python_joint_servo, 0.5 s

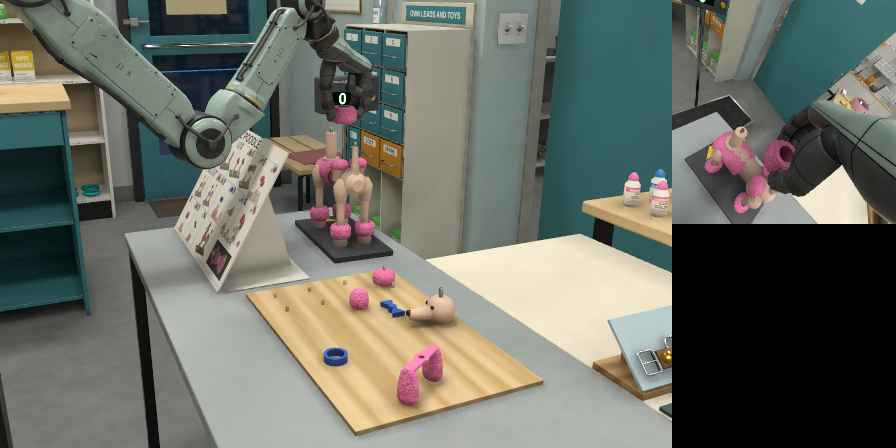R joints -18 38 105 2 -106 -2, 677 222 1087, 0 0 -100, 93 37 -1, 49, tips 19 21 149, 31 89 150, 8 89 150, -13 51 67. Torso joints 653. Camera 206 -1209 1327, 29 90 -32, 95 -30 0
arm.servo_j([-0.316, 0.656, 1.835, 0.035, -1.852, -0.039])
arm.gripper.move(0.049)
arm.move_thumb(0.019, 0.021, 0.149)
arm.move_index(0.031, 0.089, 0.150)
arm.move_middle(0.008, 0.089, 0.150)
arm.move_ring(-0.013, 0.051, 0.067)
torso.move(0.653)

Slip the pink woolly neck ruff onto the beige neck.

arm.servo_j([-0.453, 0.677, 1.716, -0.017, -1.744, 0.020])
arm.gripper.move(0.034)
arm.move_thumb(0.021, 0.039, 0.146)
arm.move_index(0.030, 0.080, 0.149)
arm.move_middle(0.008, 0.080, 0.148)
